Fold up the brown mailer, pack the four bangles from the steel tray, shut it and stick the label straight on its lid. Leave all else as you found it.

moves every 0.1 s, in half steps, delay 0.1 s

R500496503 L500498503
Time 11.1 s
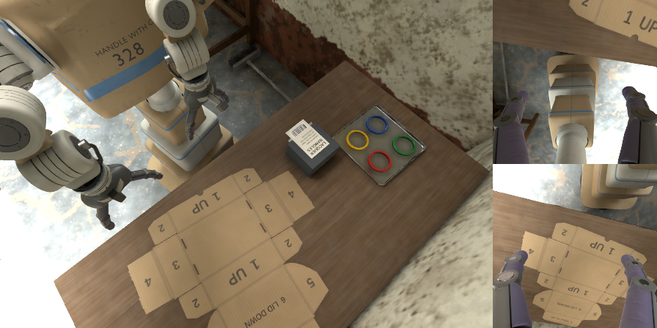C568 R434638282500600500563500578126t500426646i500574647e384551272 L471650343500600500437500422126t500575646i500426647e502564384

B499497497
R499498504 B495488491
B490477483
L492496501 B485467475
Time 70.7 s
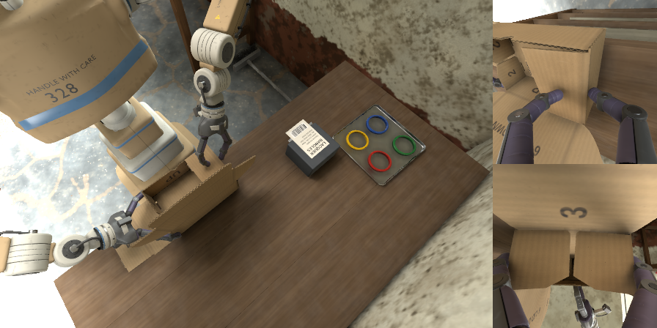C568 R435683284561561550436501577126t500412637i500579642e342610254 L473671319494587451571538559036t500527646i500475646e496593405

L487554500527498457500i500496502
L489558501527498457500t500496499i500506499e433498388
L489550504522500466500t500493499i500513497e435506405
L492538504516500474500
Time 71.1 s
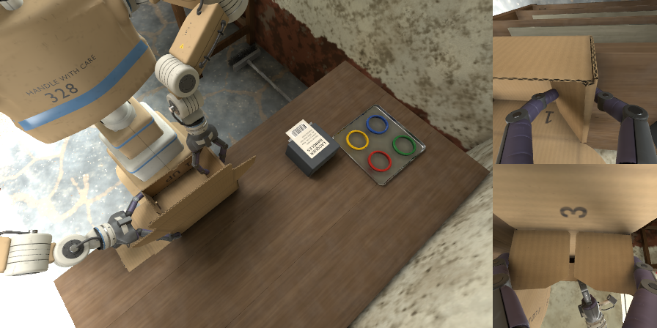C568 R435683284561561550436501577126t500412637i500580642e342610254 L471682319523592467577504563037t500528646i500474647e483591379

L496524505t500491498i500508498
L496512505504500495500
Li500504499
Lt500494498i500501500
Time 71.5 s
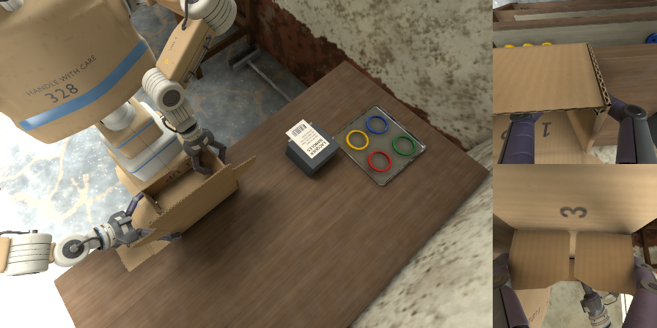C568 R435683284561561550436501577126t500412637i500580642e342610254 L471685320529591470577497563030t500526646i500479645e479592375

Lt500491498i500502500
L501504506498500506500t500487496i500507498
L505504509493500512500t500484496i500510498
L508502512489500514500t500484495i500512497
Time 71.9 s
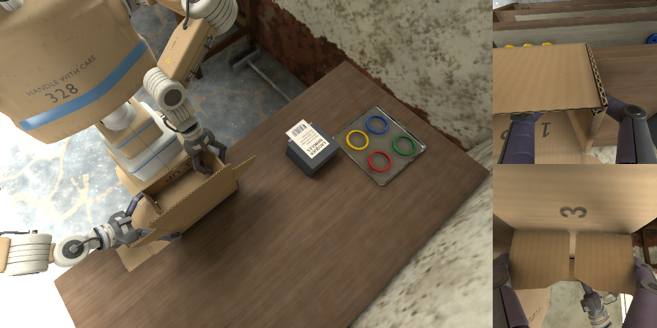C568 R435683284561561550436501577126t500412637i500580642e342610254 L472685320526591468577500564025t500522645i500481645e482592378

L507500511488500516500t500486496i500513496
L505500509489500514500t500487496i500514495
L505498509490500513500t500487496i500514495
L502498507494500508500t500487495i500514495
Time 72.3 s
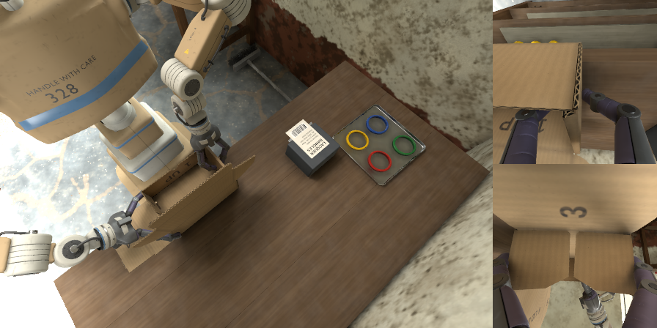C568 R434683284561561550436501577126t500412637i500580642e342610254 L474685322518590462577511563008t500513643i500489643e488594386

Lt500487495i500513495
Lt500486495i500514495
Li500515493
Lt500484493i500517492
Lt500483492i500520491
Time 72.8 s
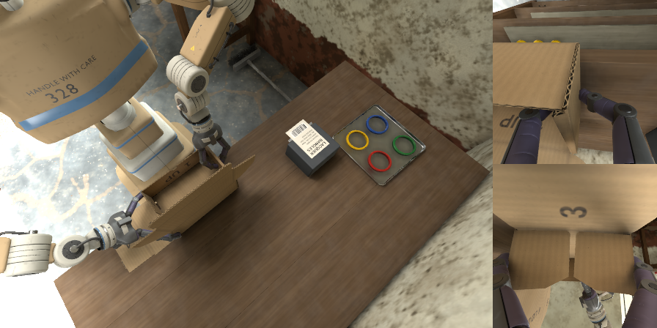C568 R434683284561561550436501577126t500412637i500580642e342610254 L474685322517590461577513563004t500511644i500491644e489594387

Lt500482491i500521490
Lt500481491i500522489
Lt500480490i500523488
Li500524487
Lt500479489i500525486
Rt500517508i500469509 Lt500478488i500526485
Li500527484
R496508502t500512506i500477507 Lt500477487i500528483
R496504502t500504502i500492503
R498498503t500499499i500501499 Lt500476486i500530482
Rt500497498i500503498 Lt500475485i500531480
R496494499t500496496i500505497
R478482480t500492493i500514492 Lt500474484i500533478
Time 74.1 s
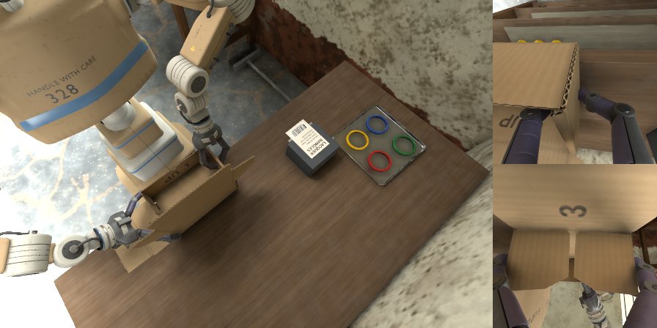C568 R434683284560562550436500577126t500408634i500583640e341609254 L474685322517590461577513563003t500510643i500491645e489594387

R457468458i500514492e460472496 Lt500479488i500528484
R445454451t500498499i500509495 Lt500484492i500520490
R451448459 Lt500489495i500514494
R470464476
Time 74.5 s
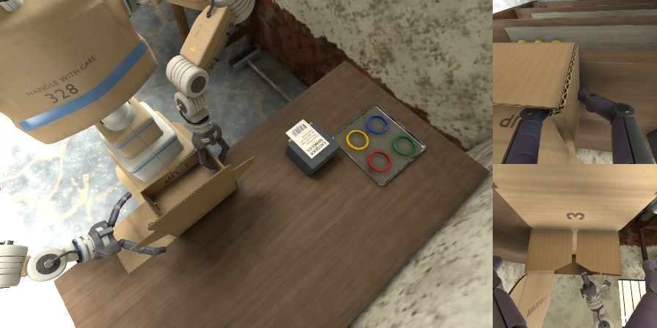C568 R426676276561562550436500577126t500403630i500596633e334605253 L474685322517590461577513563003t500510644i500490645e489594388

R489484494
hold
hold
hold
hold
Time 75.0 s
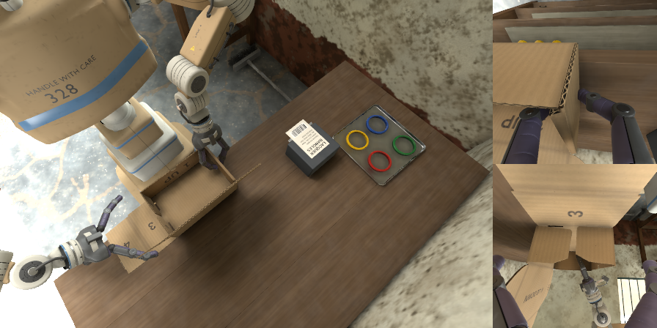C568 R423673274561562550436500577126t500404631i500596633e330602253 L474685322517590461577513563004t500510644i500490645e489594388

R502496504
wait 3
Rt500501501i500499501
Rt500506505i500494504
Rt500514511i500486510
Rt500518513i500481512
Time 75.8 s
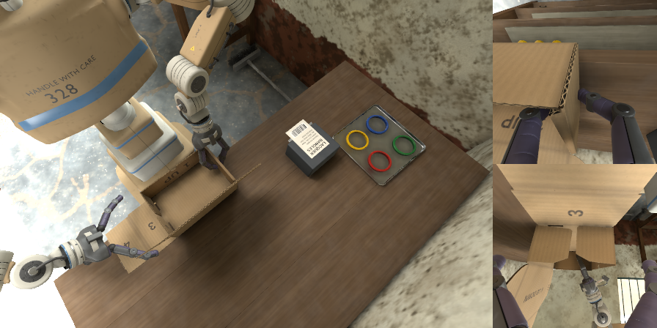C568 R424673274561562550436500577126t500405632i500595634e330602253 L474685322517590461577513563004t500510644i500490645e489594388

Rt500515510i500483510
Rt500509505
hold
Ri500498501
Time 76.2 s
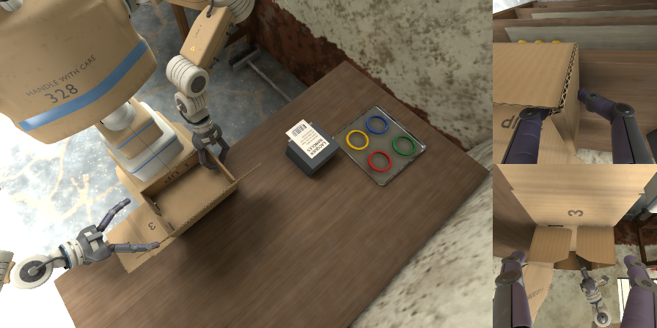C568 R424673274561562550436500577126t500425646i500575646e330602253 L474685322517590461577513563004t500510644i500490645e489594388

hold
Re501510498 Lt500485492i500520490
Re496526499 Lt500482490i500524487
Re493534499 Lt500479489i500528484
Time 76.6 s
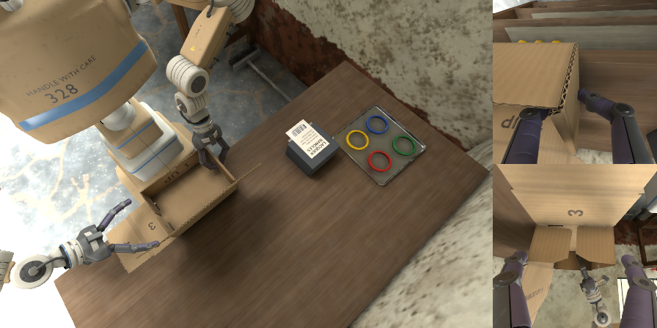C568 R424673274561562550436500577126t500426646i500574647e329604253 L474685322517590461577513563003t500510644i500490645e489594388

Re492542501 Lt500480489i500527485
Re498540499 Lt500486493i500519491
Re499542502 Lt500490495i500515493
Re499542504
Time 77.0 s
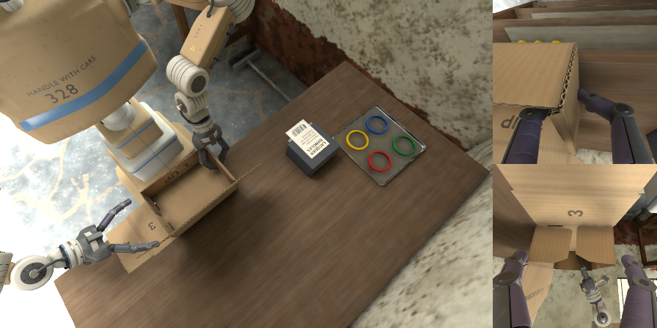C568 R423673274561562550436500577126t500426646i500574647e327610253 L474685322517590461577513563003t500509644i500489645e489594388

Re505546504 Lt500489495
R500496503t500504500i500495500e506536505 Lt500485492i500522489
R500484510498506506500t500512500i500488500e503516502 Lt500489495i500516493
R498470516494514511500t500512500i500489500
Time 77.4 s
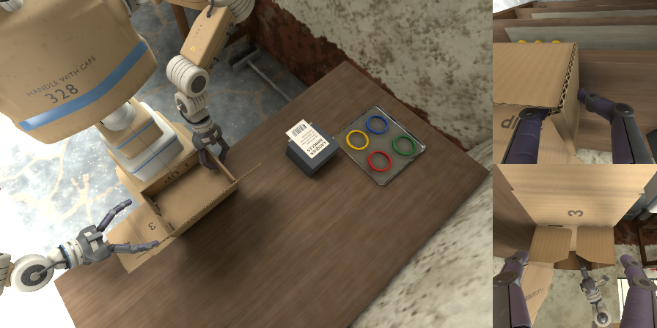C568 R423672274561563549437499578120t500431646i500568647e327619253 L474685322517590461577513563004t500509644i500489645e489594388

R500452526491522518500t500510500i500489500 Lt500487494i500518492
R507442533491530524500t500507500i500489500 Lt500484492i500523489
R522444543493536525500t500505500i500489500 Lt500489494i500515493
R539454547496538525500t500505500i500489500
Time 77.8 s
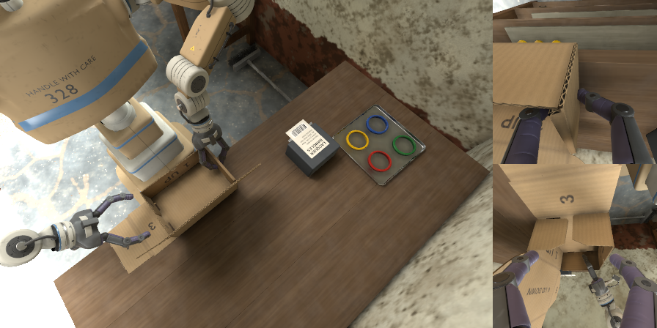C568 R424664278559572536451497587096t500442646i500555647e327615253 L474685322517590461577513563004t500509644i500489645e489594388

R554466551498536522500t500506500i500489498 Li500516493
R564476551499532517500t500507500i500489494
R565490547498526512500t500508500i500488488
R569498545498520509500t500508498i500488486 Lt500486493i500520490
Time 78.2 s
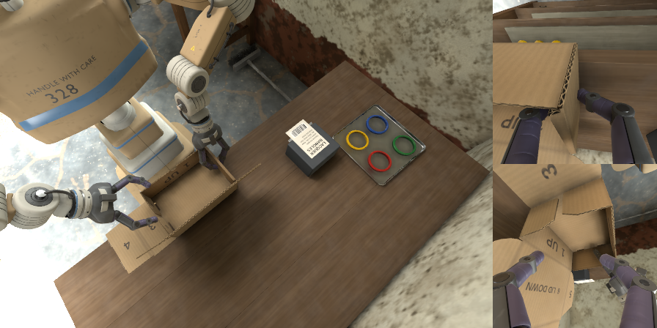C568 R437659289555581520477493597070t500451646i500538641e350607256 L474685322517590461577513563004t500509644i500489645e489594388

R568504539497518508500t500508495i500489490 Lt500489495i500516493
R571508539495516506500t500508492i500490495 Lt500486493i500520490
R571506539496516505500t500509489i500491498 Lt500488494i500518492
R570508538496516505500t500511488i500487499 Lt500484492i500523489
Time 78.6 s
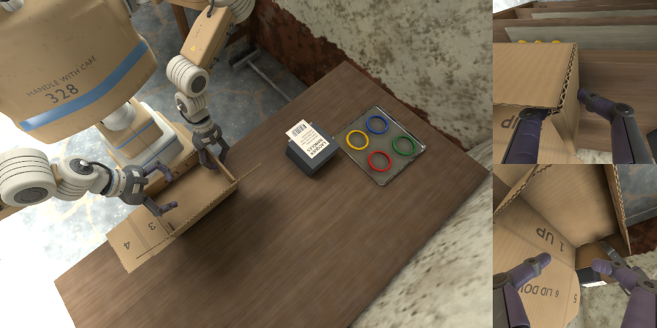C568 R452660296553584512488494599046t500463638i500525631e368604264 L474685322517590461577513563004t500509644i500489645e489594388

R570508538498514503500t500509492i500488500 Lt500482490i500527485
R570510538497510500500t500507496i500489500 Lt500479487i500531481
R568512536497508500500t500505499i500495500 Lt500476485i500535477
R567514535498506499500t500505500i500497500 Lt500481489i500529483
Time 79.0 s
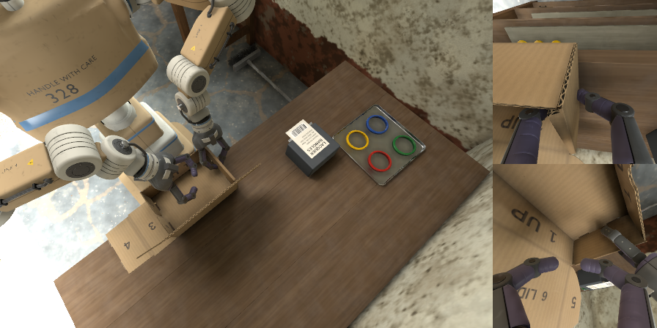C568 R465663302551586507496495600024t500473630i500513631e379603274 L474685322517590461577513563003t500509643i500489645e489594388

R567514535498506499500t500509500 Lt500487493i500521490
R565516534t500506500i500498499 Lt500490495i500516493
R556512529498504496500t500508497i500488494
R541508520t500505500i500499500
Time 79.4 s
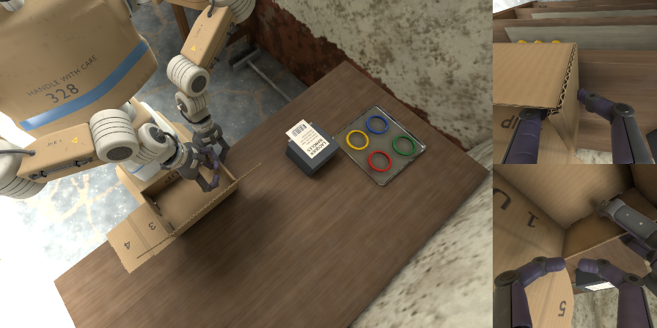C568 R479666309551586504499496600013t500481630i500511630e391603289 L474685322517590460577514563004t500509643i500489645e489594388

R521504509500502497500t500504501 Lt500487494i500521490
Rt500503502 Lt500484491i500526486
Rt500501499i500499499 Lt500487493i500521490
Rt500503500i500501500
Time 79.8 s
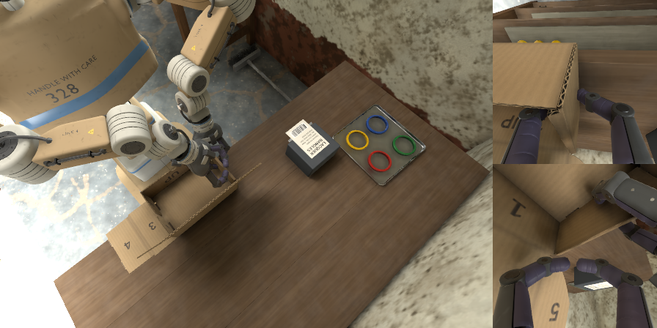C568 R484667311552585503501496600006t500486630i500509630e395604296 L474685322517590461577514563003t500509643i500489645e489594388

Rt500502500 Lt500490495i500516493
Ri500502501
R494496501
R491496498 Lt500486493i500522489
Lt500483491i500527486
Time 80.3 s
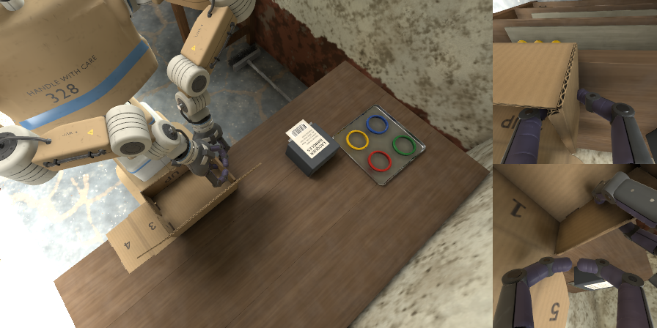C568 R484667311552585503500496600005t500488630i500511630e395604296 L474685322516590460577514563004t500509643i500489645e489594388

Lt500485493i500523489
Lt500490495i500516493
Lt500488494i500519491
R497500500t500505500i500495500 Lt500483490i500526485
R497506500 Lt500480488i500531481
R496512502t500504500i500495500 Lt500483490i500527485
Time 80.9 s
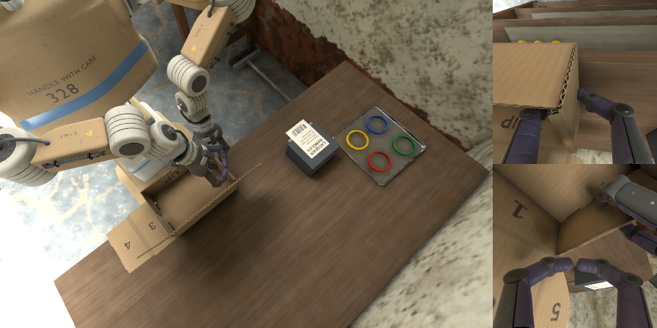C568 R483668310552585503500496600001t500491630i500509631e394604295 L474685322517590460577514563003t500509643i500489645e489594388

R496514502t500500499i500499500 Lt500489495i500518492
R497514500t500504497i500492495 Lt500490496i500516493
R497512500t500503498i500495497 Lt500490495i500517492
R497510500t500508495i500487492 Lt500486493i500522489
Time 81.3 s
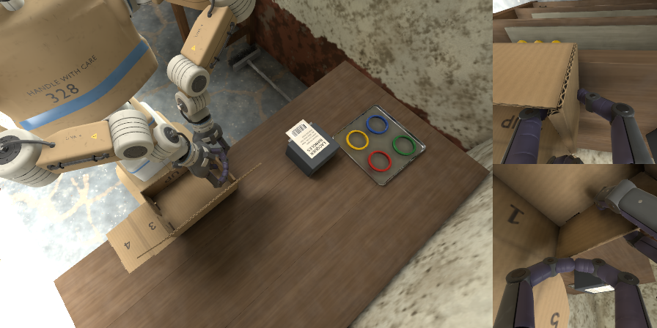C568 R483671311552585503500496600000t500493629i500505630e394607295 L474685322516590460577514563004t500509644i500489645e489594388

R497508500t500504498i500493496 L497502500t500483490i500527485
R494508501t500501500i500499499 L497504500t500480488i500531481
R494514501t500505497i500492495 L497506500t500477486i500534478
R494520501t500512492i500482487 L498508499t500475484i500538474
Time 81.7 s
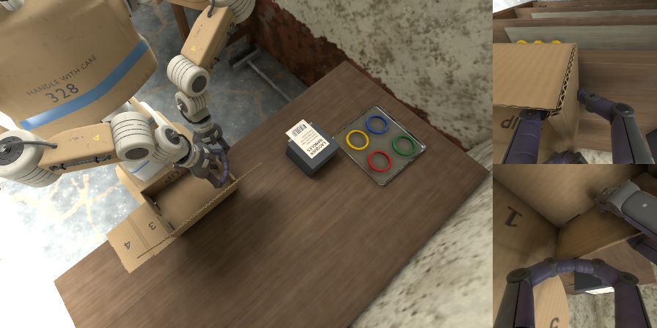C568 R484672311553585503501496600000t500493629i500505629e394607295 L474685322517590460576514563003t500508643i500489645e489594388

R494524501t500517488i500474480 L498510499502500501500i500538473
R494528501
R494534501500498503500 Lt500476485i500539473
R494538501i500474482
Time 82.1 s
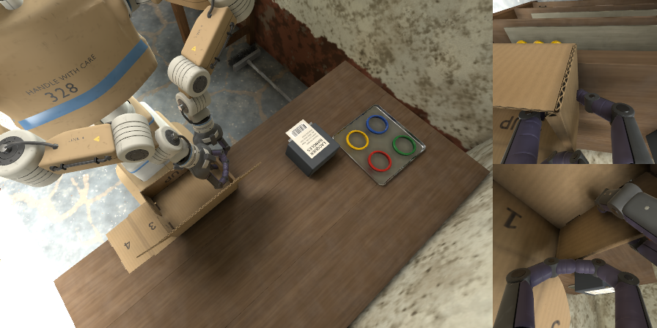C568 R484673311553584503500496600000t500494626i500506626e395608295 L474686322517590461576514563002t500508642i500489645e489595388

Rt500516491
hold
hold
hold
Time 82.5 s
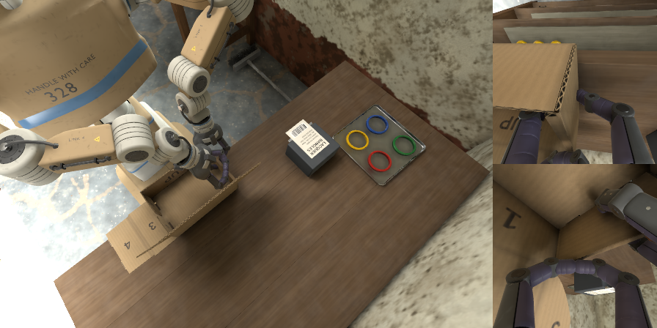C568 R484673311553585504500495600000t500494626i500506626e395608296 L474686322517590461576513563002t500508642i500489645e489595388

hold
R494532501 L497508500
R494526501
R494522501
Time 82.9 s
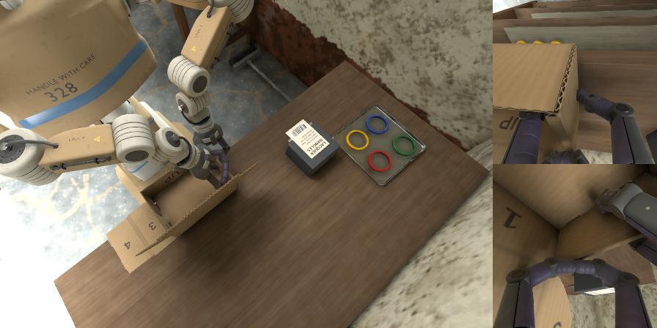C568 R484673311553585504500495600000t500494626i500506626e395608296 L474686322516590460576514563002t500507642i500489645e490595388

R494518501
R494522501
R494528501
R494532501
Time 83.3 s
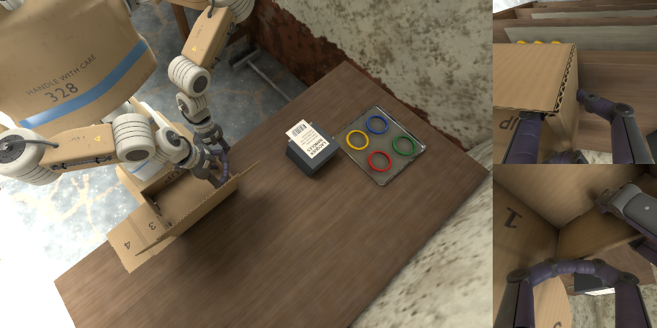C568 R484673311553585504500496600000t500494626i500506627e395608296 L474686322516590461577514563002t500507642i500489645e490595388

R494538501
R494542501 Lt500477486i500540472
R493546499
hold
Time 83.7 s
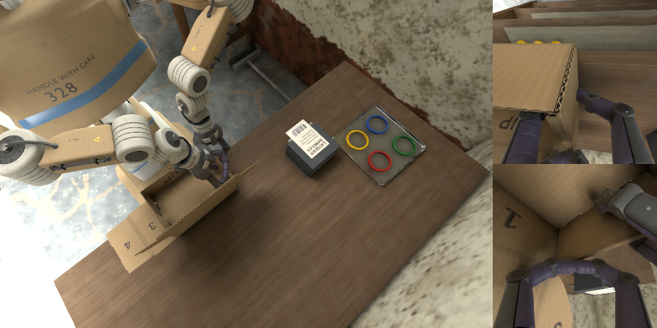C568 R484673311553584504500495600000t500494626i500506626e395608295 L474686322517590461576513563002t500507642i500489645e490595388

R500500500500500500500 L500500500500500500500
Ri500474484
Ri500474482
Rt500516488i500474480
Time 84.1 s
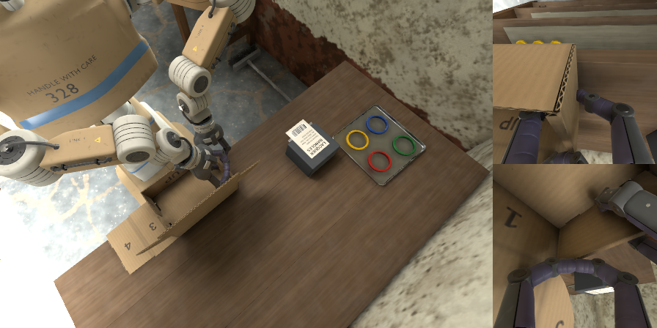C568 R484673310553585504500495600000t500495628i500505628e395608296 L475686322516590460577514563002t500507642i500489645e490595388

L497500500
hold
R496510502t500513491i500478485 Lt500482491i500533479
R496516502t500510494i500483489 L497502500t500488495i500526486
R495524503499498502500t500507496i500487493 Lt500492497i500520490
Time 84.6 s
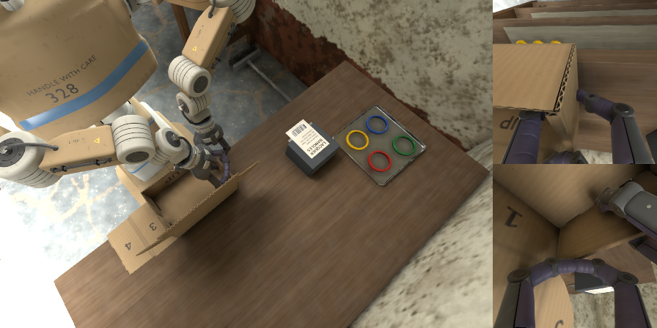C568 R484673310554584504500495600000t500495628i500505628e394608295 L475686322517590460577514563002t500508642i500489645e490595388

R495532503498498503500t500505498i500490495 Lt500495499i500515493
R493534502t500504499i500491497 Lt500496499i500512494
Rt500504501i500493499 Lt500497499i500510495
Rt500503502i500494501 Lt500498500i500509496
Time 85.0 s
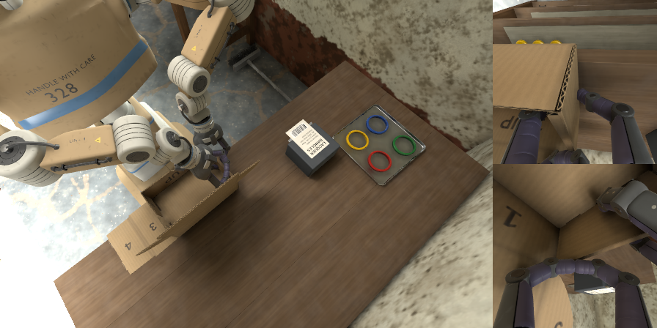C568 R484673310554584504500496600000t500494626i500505626e395609295 L474686322517590460576513563005t500509644i500488646e490595388

Ri500495501 Lt500499500i500508497
Li500507497
Rt500502502 Lt500499500
Ri500496502 Li500506498
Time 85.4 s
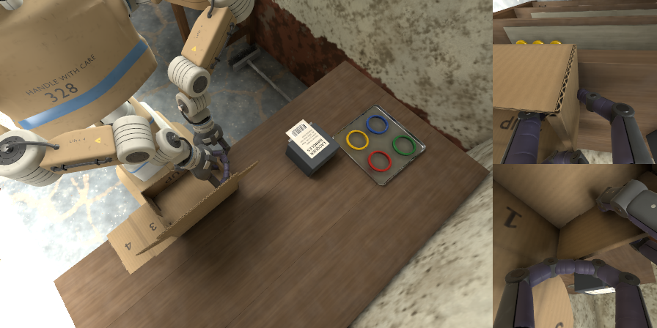C568 R484673310554584504500496600000t500494626i500505626e395609296 L474686322517590460576513563006t500510644i500488645e490595388

R490510503t500507499i500489497 Lt500491496i500518492
R489476501t500513495i500481490 Lt500480489i500532481
R468458489503506502500t500517490i500475483 L497500500t500474484i500540471
R436454472510516503500i500475480
R408468458516520505500t500516487i500474479 L493498502i500541471
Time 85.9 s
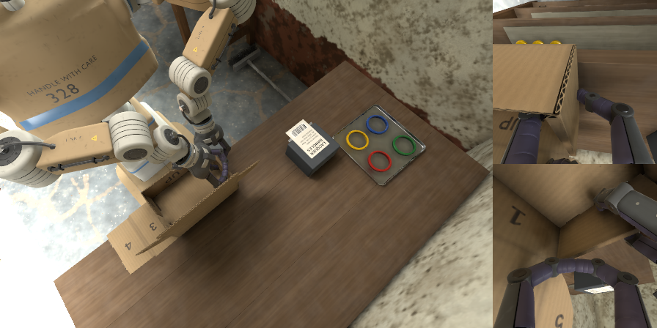C568 R482670310552585504501495600000t500495628i500505629e393606293 L475686322516590460576514563003t500508643i500489645e490595388

R417478462515518504500t500517487
R454488481509510502500 Li500540472
Lt500480489i500533480
R496498502 Lt500486493i500525486
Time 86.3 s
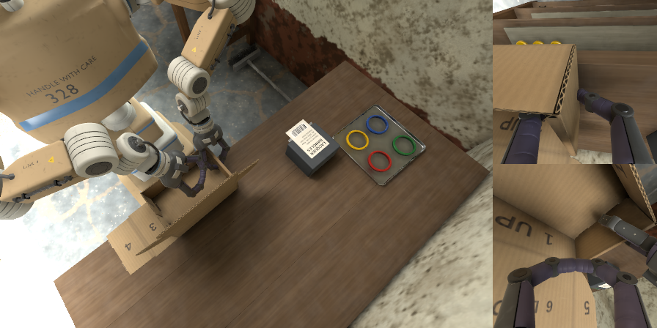C568 R468665303551586505513486598000t500495629i500505629e384607278 L474686322517590461576513563003t500508643i500489645e490595388

Rt500514489i500477482 Lt500491496i500519491
Rt500510492i500482487
Rt500506495i500487491 L497496500t500487494i500523488
R487492494502504501500t500502497i500493495 Lt500482491i500529484
